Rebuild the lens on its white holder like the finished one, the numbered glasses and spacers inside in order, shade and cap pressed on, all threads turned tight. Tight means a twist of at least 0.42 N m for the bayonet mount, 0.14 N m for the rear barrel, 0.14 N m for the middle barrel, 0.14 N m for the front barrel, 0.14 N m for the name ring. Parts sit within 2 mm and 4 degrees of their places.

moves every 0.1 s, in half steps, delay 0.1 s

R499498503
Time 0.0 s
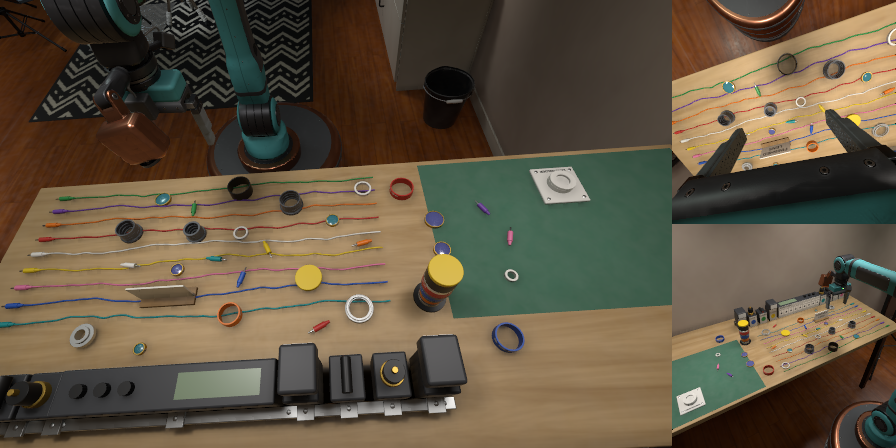C558 R421606361500600500600500497110

B501504500
B505514500
R503498501 B510529500
B514543500
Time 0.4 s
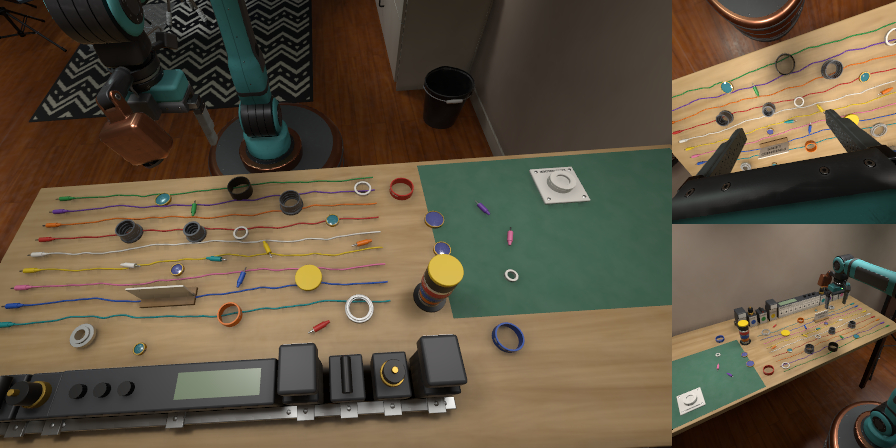C558 R424605360500600500600500497110

B517553500
B519559500
B519560500
B518557501
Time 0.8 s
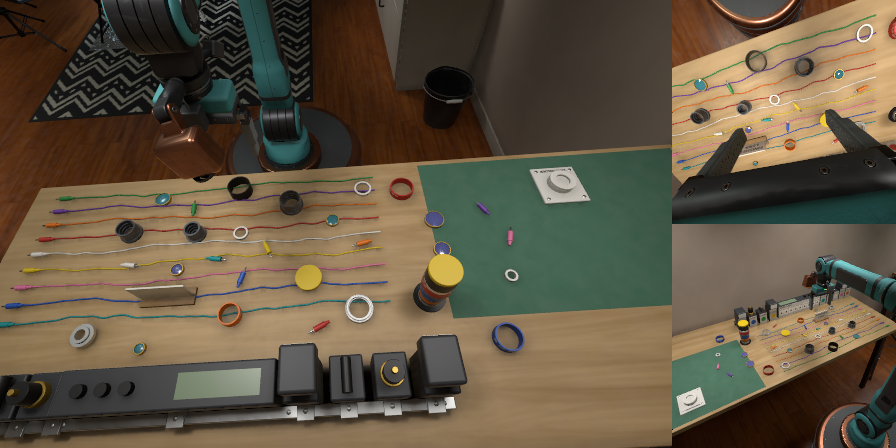C558 R446606352500600500600500497110

B516549501
B513538500
B508524500
B503510500
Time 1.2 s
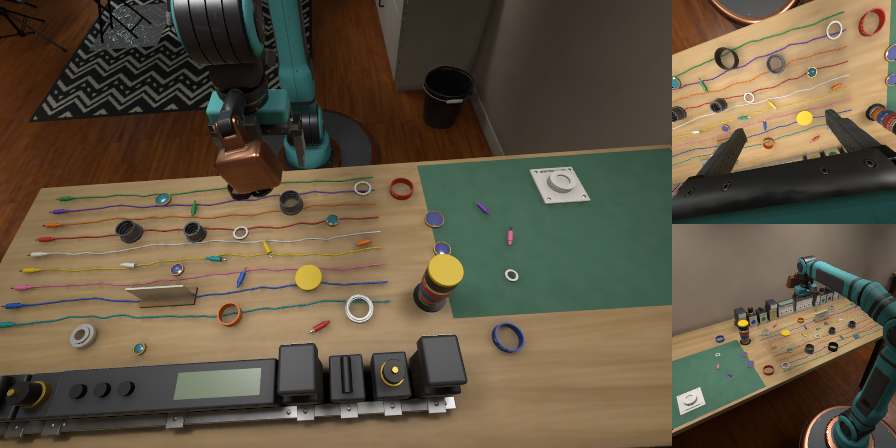C558 R466606345500600500600500497110

hold
hold
hold
hold
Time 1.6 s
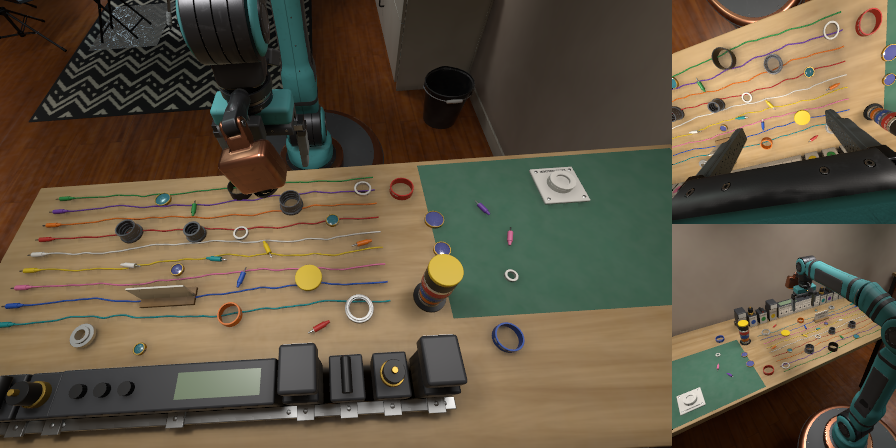C558 R466606345500600500600500497110

hold
R499496503500500500460
R496486500500500500460
R491476496500502500464
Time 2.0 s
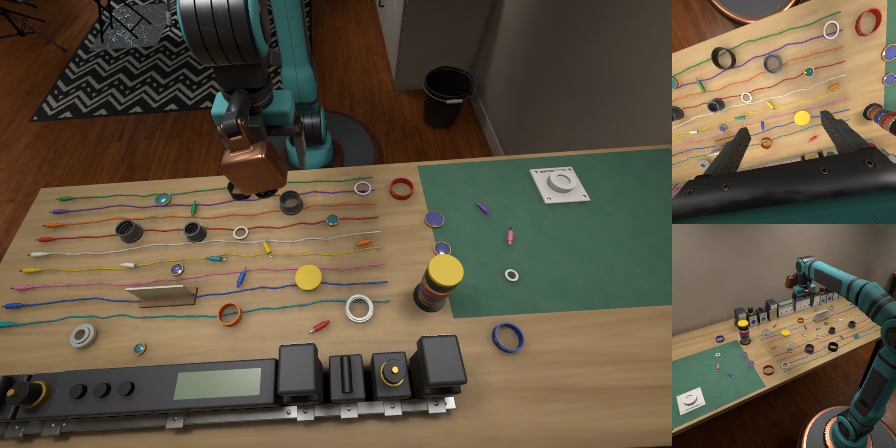C558 R466606345500600500600500497087

R475476486500506500500
R456486478500514500500
R432508466500528500500
R414528453500540500500
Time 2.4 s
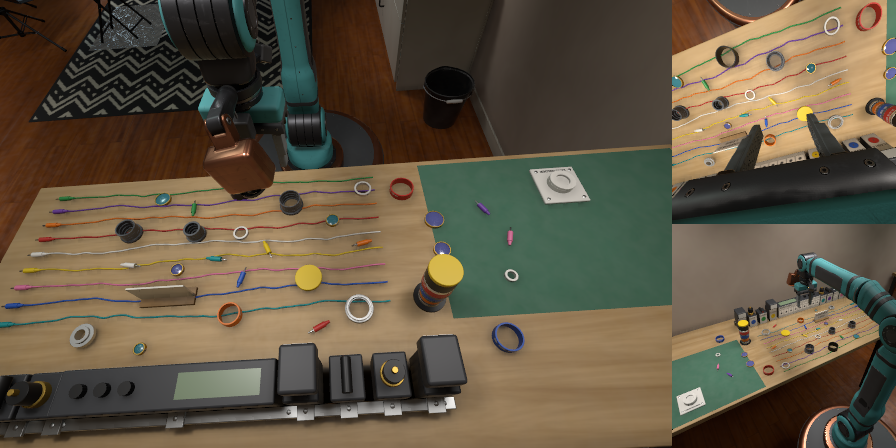C558 R462603343500600500600500493062

R401542447500548500500
R394550443500552500500
R392554442500554500500
R392554442498554501500
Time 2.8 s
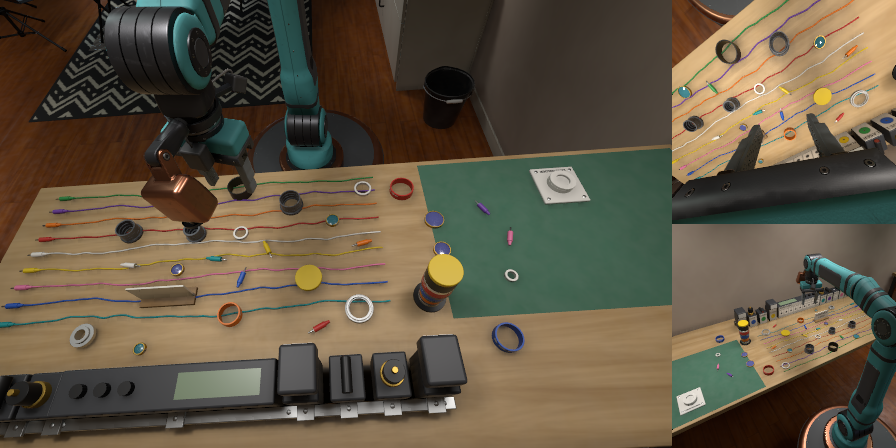C558 R448609335501600500595500469062

R392556442499554503500
R392554442499554503500
R392556442501556502500
R391554441500556500500
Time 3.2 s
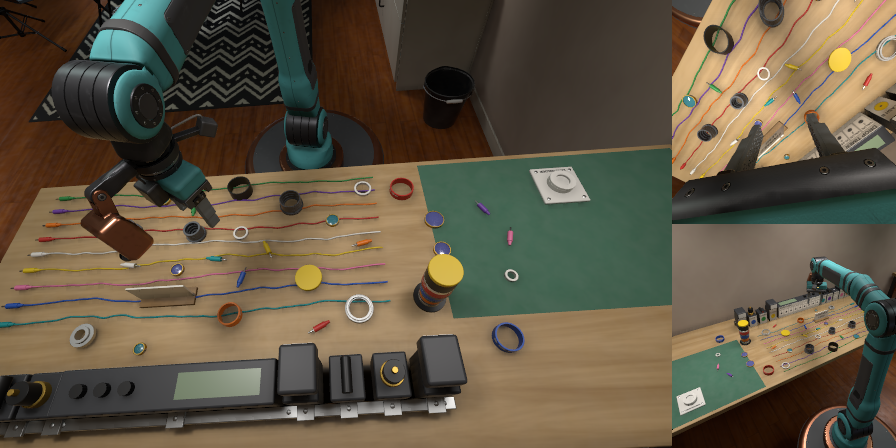C558 R431618326500600500583500444062

R392554442500556500500
R392554442498554501500
R392554442499554503500
R392554442499554503500
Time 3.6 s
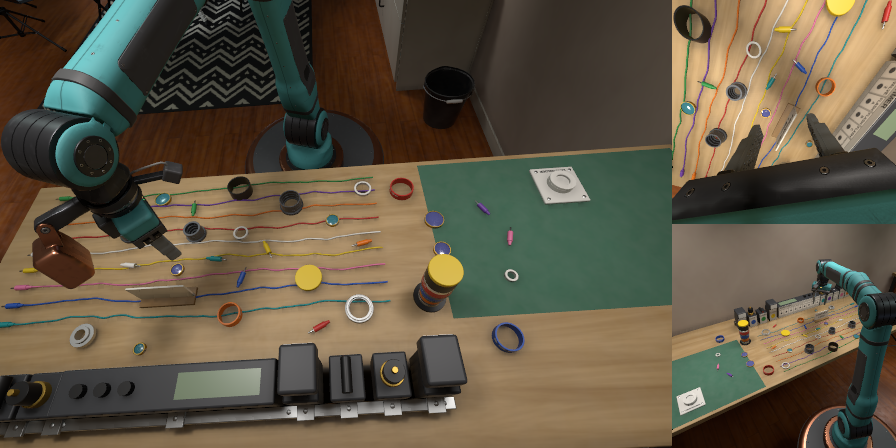C558 R415626317501600500563499422062

R392556442501554502500
R392554442501554502500
R394554441500554500500
R394554441498556501500
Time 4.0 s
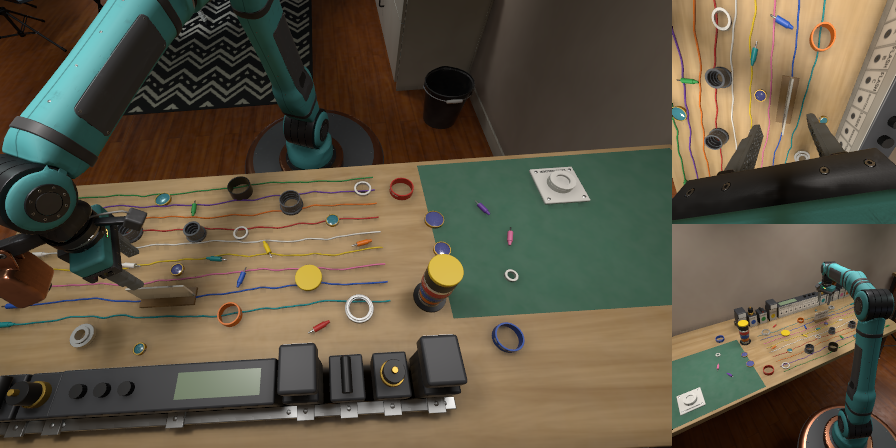C558 R398635308501600500538500407062

R394554441498556501500
R394554441499556503500
R394554441501554502500
R394554441501554502500
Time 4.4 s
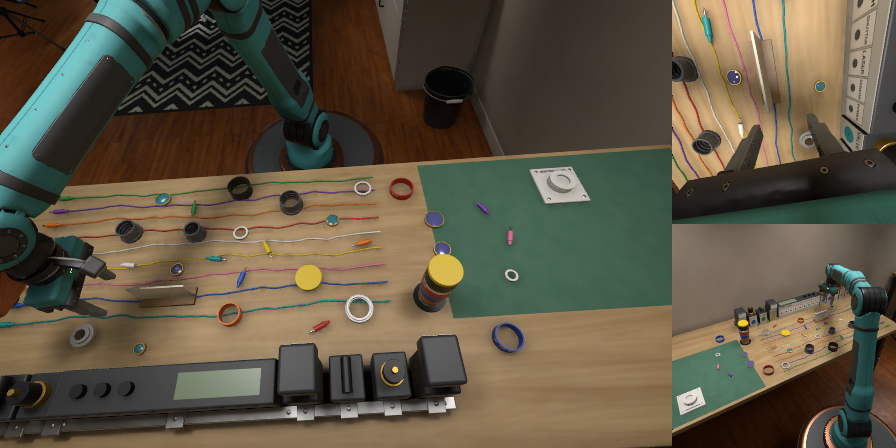C558 R381643299501600500509500400062

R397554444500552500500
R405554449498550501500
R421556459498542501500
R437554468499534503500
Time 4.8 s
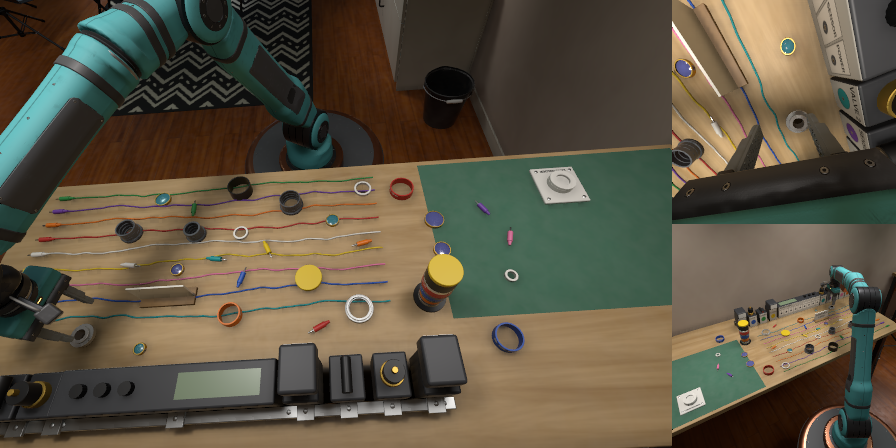C558 R366652291501600500482500402062

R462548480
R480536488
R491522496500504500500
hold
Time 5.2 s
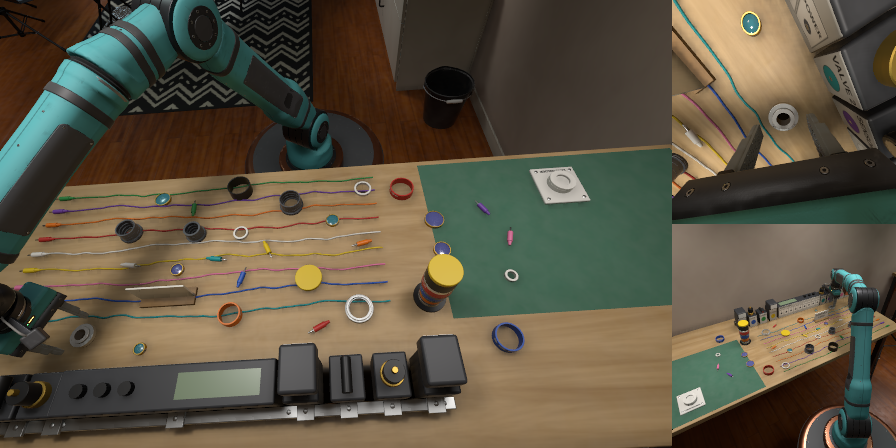C558 R359659287500600500471500404062

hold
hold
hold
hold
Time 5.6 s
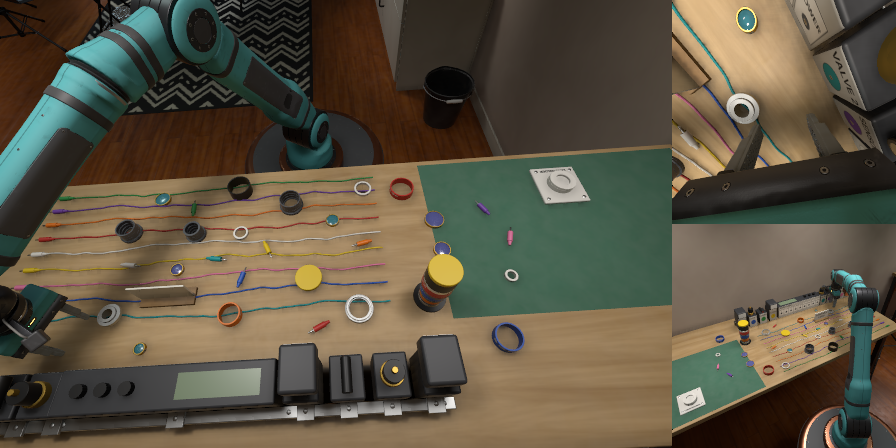C558 R358661287500600500470500405062

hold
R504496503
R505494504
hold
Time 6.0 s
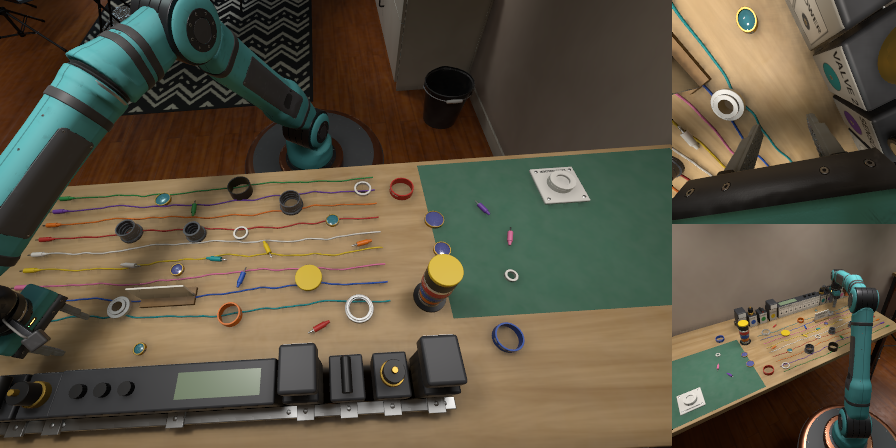C558 R359661287500600500470500405062

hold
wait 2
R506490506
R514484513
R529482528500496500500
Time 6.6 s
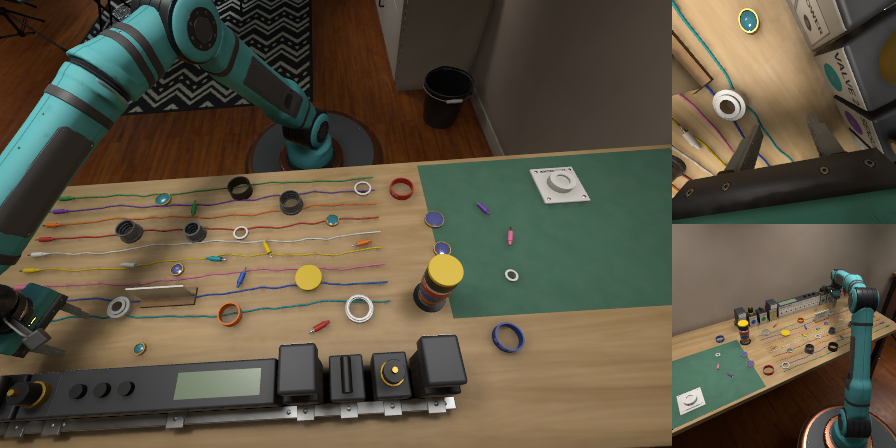C558 R359660288500600500470500405062

R544486544500490500500
R555492556500484500500
R562498564500480500500
R557502560500480500500
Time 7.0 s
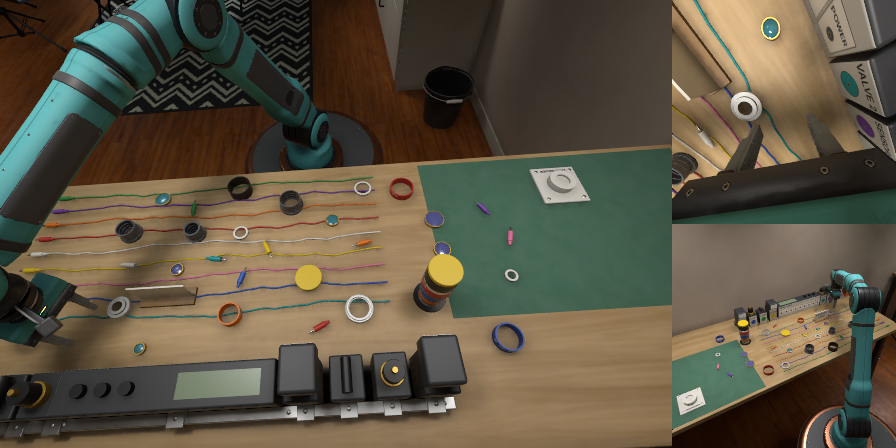C558 R364659293500600500474500403062

R551504552
R537506539500490500500
R526506527
R515504515
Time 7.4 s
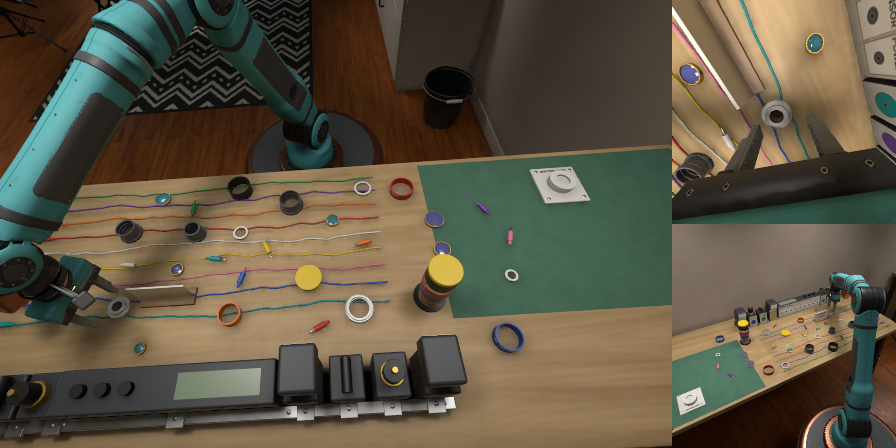C558 R372660301500600500482500402062

R508502507500500500500
hold
hold
hold
